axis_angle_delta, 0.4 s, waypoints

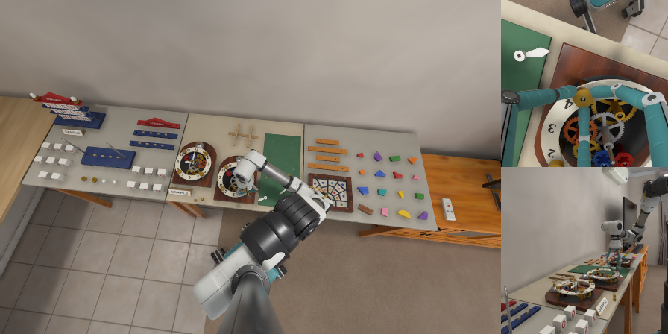R 302 -233 85, 0 1 -100, 82 57 0, 20, tips 0 -17 199, 13 8 199, -14 8 199. Base. Head -39 67. Camera 18 -46 1228, 30 -24 -92, -62 -78 0

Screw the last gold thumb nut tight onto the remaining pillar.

position: -0.1 0.0 0.0; rotation: -0.06 0.00 -1.00 12.0; gripper: 0.4; thumb: 0.0 1.0 -0.3; index: -1.0 -0.6 -0.4; middle: 0.9 -0.9 -0.4
base: 0.0 0.0 0.0
